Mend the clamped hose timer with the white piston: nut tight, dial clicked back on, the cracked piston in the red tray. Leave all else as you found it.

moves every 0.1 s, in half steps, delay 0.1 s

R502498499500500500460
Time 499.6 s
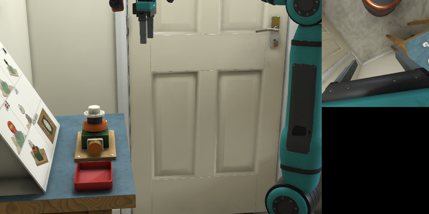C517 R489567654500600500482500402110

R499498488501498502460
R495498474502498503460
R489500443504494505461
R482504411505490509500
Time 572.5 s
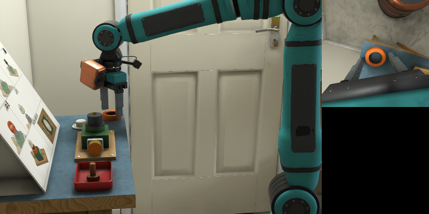C517 R463614599500600500558500418074

hold
hold
hold
R503498500498500501460
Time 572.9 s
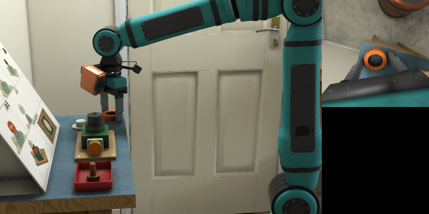C517 R463617599500600500558500418074

R503498500498500501460
R503498500500500500460
R502498499500500500490
R502498499500500500490
R502498499500500500490
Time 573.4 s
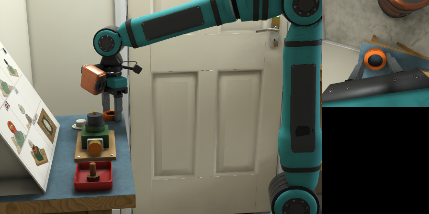C517 R463617599500600500558500418059

hold
hold
R501498502
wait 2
R502488499
R502476496500498500500
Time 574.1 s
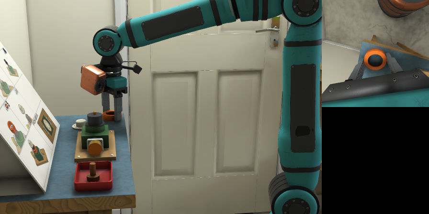C517 R463617599500600500558500419059

R501458484500486500500
R498444468500474500500
R498440448500462500500
R496440432500456500500
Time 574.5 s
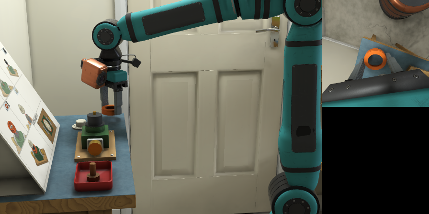C517 R463611596500600500565500424059

R494446424500454500500
R495450418500454500500
R494454416498454501500
R494456414498452501500
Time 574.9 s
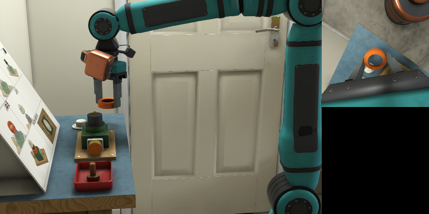C517 R462602584500600501582500443059

R494458414497452500500
R493462412499452498500
R493464412499454498500
R492466411500454500500
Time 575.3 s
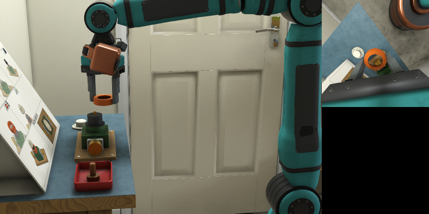C517 R460596570500600500594500467059

R493470409500454500500
R495472408500452500500
R495478408498452501500
R494484411497454500500
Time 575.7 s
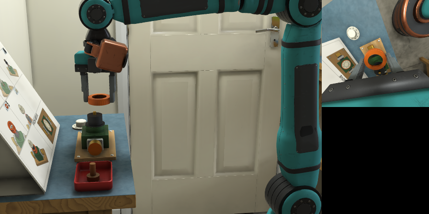C517 R459591555500600501600500493059

R496498422497458500500
R495512438499466498500
R498524461500476500500
R499528483
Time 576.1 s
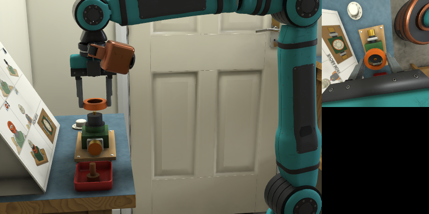C517 R458592542500600500599500516059

R501524494
R503518500
R503510500
hold
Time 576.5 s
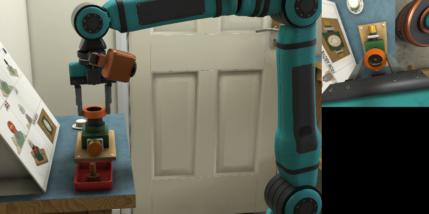C517 R457596541500600500598500520059

hold
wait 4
R502500503
R502504503
R502508503
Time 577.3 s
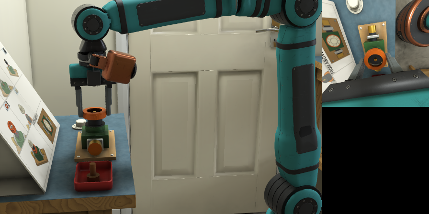C517 R457597541500600500598500520059

R501510502
R501512502
R501512502
R503512500
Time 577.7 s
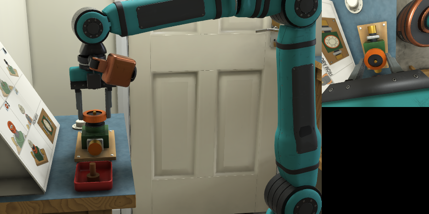C517 R457599541500600500598500520059

R504512502
R503512500
R501512502
R501510502
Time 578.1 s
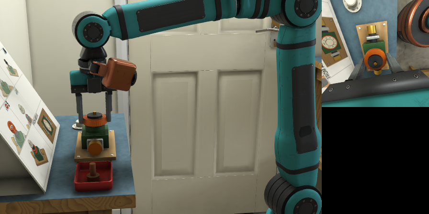C517 R458601541500600500598500520059

hold
hold
hold
R502500503500544500500
R502502503500588500500
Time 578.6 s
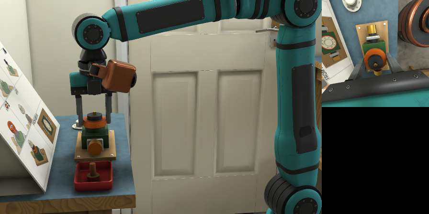C517 R457602541500600500598500520059

R504502502500624500500
R504502502500636500500
R504500502500640500500
R504500502500640500500
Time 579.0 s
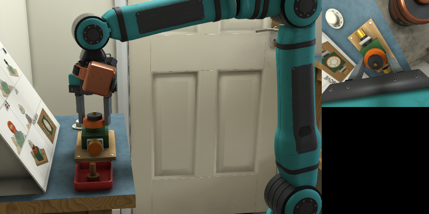C517 R457602541500600500593500464059

R504500502500640500500
R504500502500640500500
R504500502500642500500
R504500502500642500500
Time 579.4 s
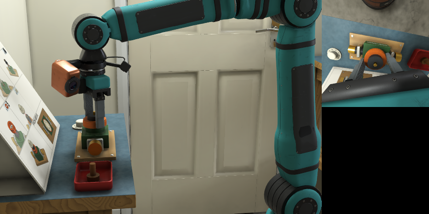C517 R457602541500600500541500409059

R504500502500642500500
R504500502500640500500
R504500502500640500500
R504500502500640500500
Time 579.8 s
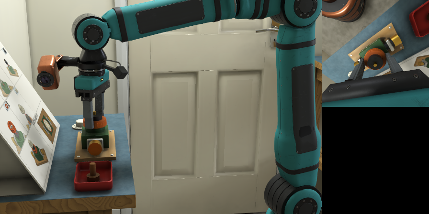C517 R457602541500600500463500407059

R504500502500640500500
R504500502500640500500
R504500502500642500500
R504500502500642500500
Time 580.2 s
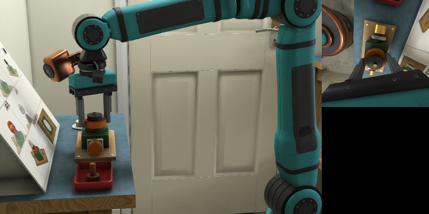C517 R457602541500600500408500460059

R503500500500642500500
R503500500500640500500
R503500500500640500500
R503500500500634500500
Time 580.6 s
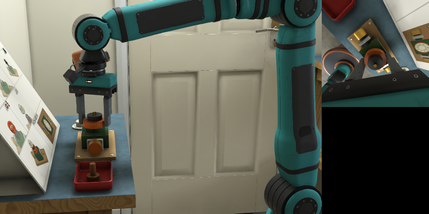C517 R457602541500600500407500537059

R504500502500598500500
hold
hold
hold
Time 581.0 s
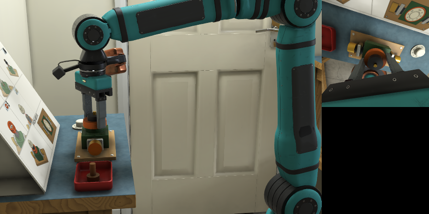C517 R457602541500600500444500583059

hold
hold
R501498502
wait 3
R503498500500500500510
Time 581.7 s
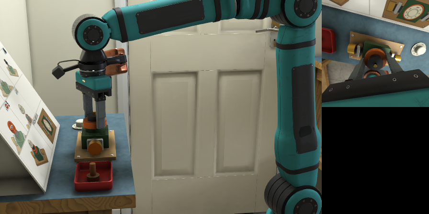C517 R457602541500600500446500584059

R503498500500500500509
hold
hold
R501496502500484500500
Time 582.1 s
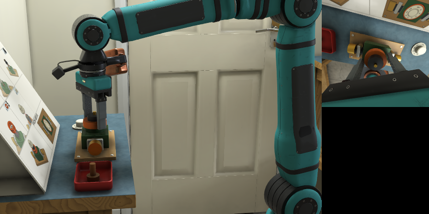C517 R457603541500600500446500584068

R502498503500442500500
R502498503500400500500
R502498503498372501500
R503498500498362501500
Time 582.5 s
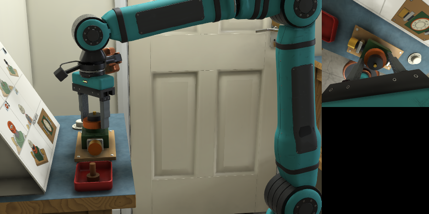C517 R457603541501600500421500561068

R503498500498358501500
R503498500501358502500
R501498502501356502500
R501496502500356503500
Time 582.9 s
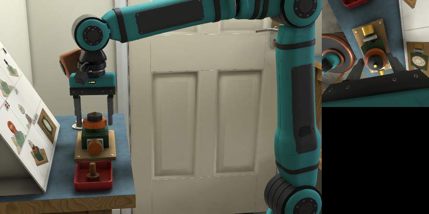C517 R457603541501600500401501486068

R501496502498356501500
R503496500498358501500
R503498500500358500500
R503498500500358500500
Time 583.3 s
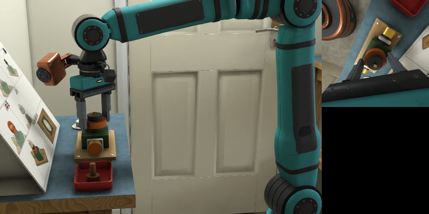C517 R457603541500600500442500419068

R502498503498358501500
R502498503498358501500
R502496503498356501500
R501496502500356500500
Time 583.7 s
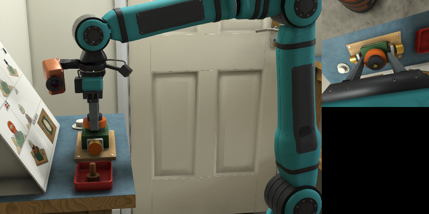C517 R457603541500600500519500402068

R501498502500356500500
R503498500500358500500
R503498500500358500500
R503496500500358500500
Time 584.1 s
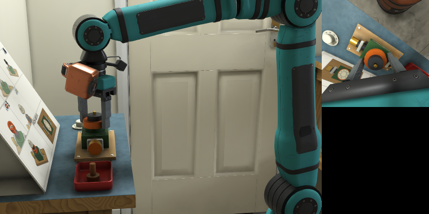C517 R457603541499600500584501446068

R501498502500356500500
R501498502502356499500
R501498502502356499500
R503496500502358499500
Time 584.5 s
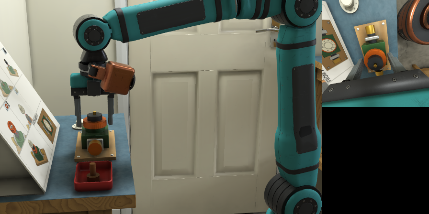C517 R457603541499600500597501524068

R503496500502358499500
R504496502500358500500
R501498502500356500500
R501498502500374500500
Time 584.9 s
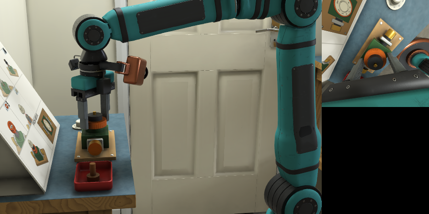C517 R458603541500600500549501587068

R501496502502414499500
hold
hold
hold
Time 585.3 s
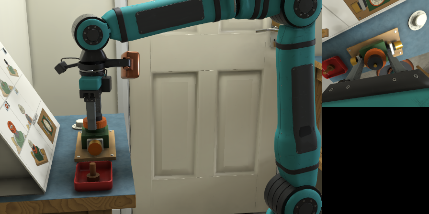C517 R457602541500600500504500600068

hold
R503496500498500501460
R503496500498500501460
R501496502500500500460
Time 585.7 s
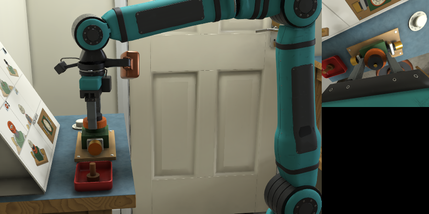C517 R457602541500600500504500600059

R501496502500500500490
R501496502500518500490
R501498502498560501490
R501498502500600500500
R501498502500628500500
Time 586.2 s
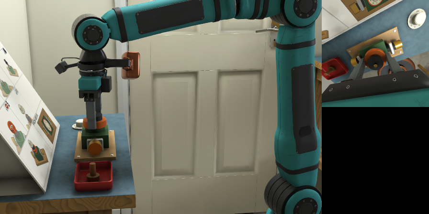C517 R457602541500600500514500599059

R503498500500638500500
R503498500500642500500
R501498502500644500500
R501498502500644500500
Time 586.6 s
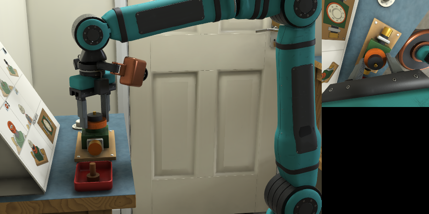C517 R457602541500600500577500563059

R501498502500644500500
R501498502500642500500
R501498502500642500500
R503498500500644500500
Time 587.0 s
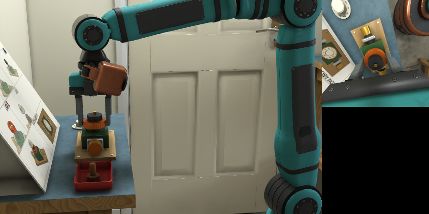C517 R457603541500600500599500487059

R503498500500644500500
R503498500500644500500
R503498500500644500500
R503498500500644500500
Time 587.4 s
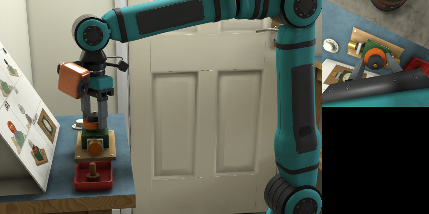C517 R457603541500600500559500419059

R503498500500644500500
R503498500500642500500
R503498500500642500500
R503498500500642500500
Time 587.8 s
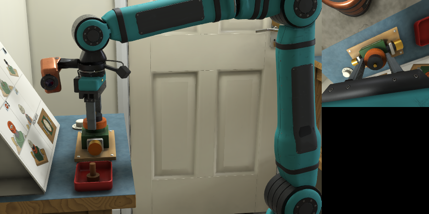C517 R457603541500600500482500402059

R503498500500644500500
R503498500500644500500
R503498500500644500500
R503498500500644500500
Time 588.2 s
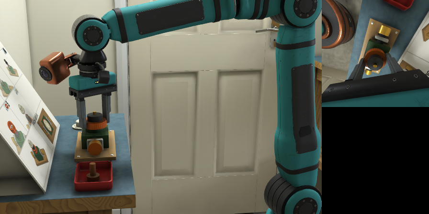C517 R457603541500600500416500445059

R503498500500644500500
R503498500500642500500
R503498500500642500500
R503498500500642500500
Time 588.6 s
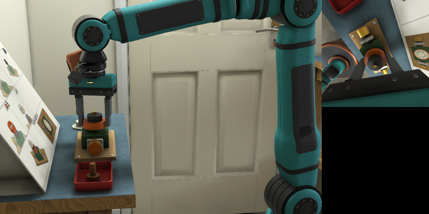C517 R457603541500600500403500524059

R503498500500626500500
R503498500500586500500
hold
hold
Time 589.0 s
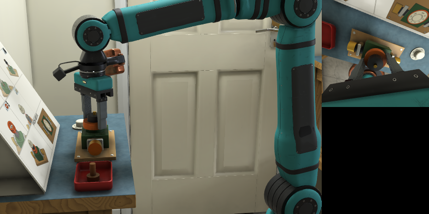C517 R457603541500600500442500581059

hold
hold
R501496502500500500510
R503496500500500500509
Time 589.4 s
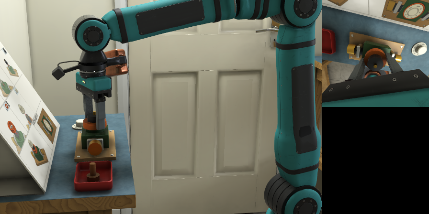C517 R457603541500600500447500585059

hold
hold
R501498502500496500500
R501498502500464500500
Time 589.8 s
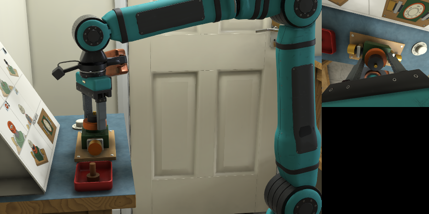C517 R457603541500600500448500585068

R501498502500420500500
R501498502498382501500
R502498503498364501500
R502498503498358501500
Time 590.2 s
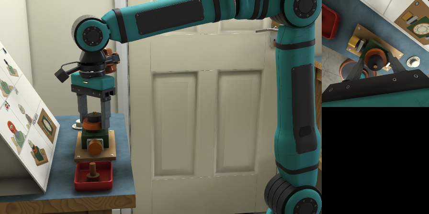C517 R457603541500600500416501554068

R504496502501356502500
R503496500501356502500
R503496500500356503500
R501498502498356501500
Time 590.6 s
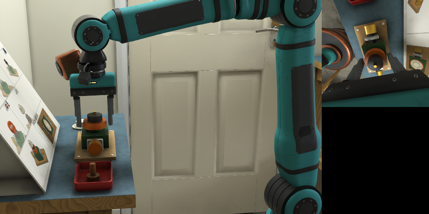C517 R457603541501600500403501476068

R501498502498358501500
R501498502498358501500
R503498500498358501500
R503498500498356501500
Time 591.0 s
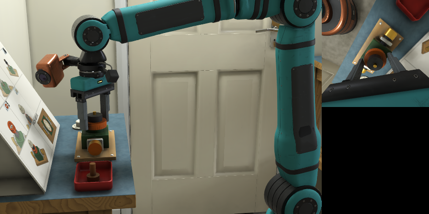C517 R457603541500600500450500413068

R503496500500356500500
R501496502500356500500
R501496502500356500500
R502498503498356501500
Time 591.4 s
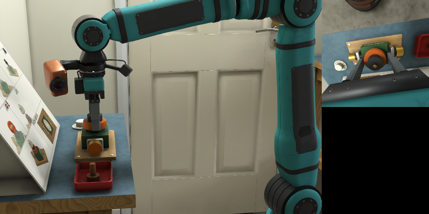C517 R457603541500600500529500404068

R502498503498358501500
R504498502500358500500
R503498500500358500500
R503498500500356500500
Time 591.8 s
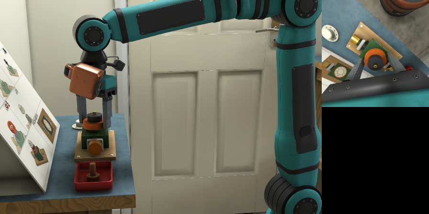C517 R457603541499600500589500455068

R501496502500356500500
R501496502500356500500
R501496502502356499500
R501498502502356499500
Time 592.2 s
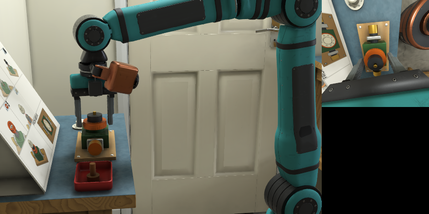C517 R457603541499600499594501534068

R503498500502356499500
R503498500500358500500
R503498500500360500500
R501498502500394500500
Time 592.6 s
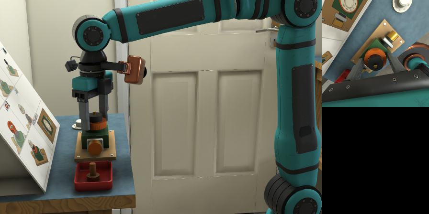C517 R457603541500600499540501592068

R501498502501438502500
R501496502501474502500
hold
hold
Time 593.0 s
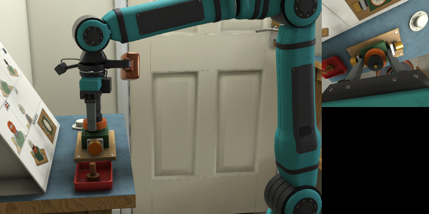C517 R457603541500600500503500600068

R504498502500500500460
R504498502500500500460
R503498500500500500490
R503498500500500500490
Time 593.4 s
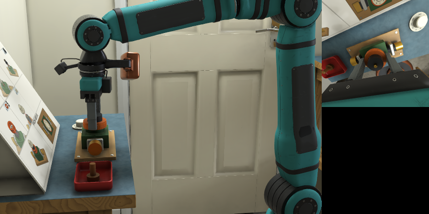C517 R457603541500600500503500600059

R503498500500504500490
R503498500500538500500
R503498500500582500500
R503498500500618500500
R503498500499634498500
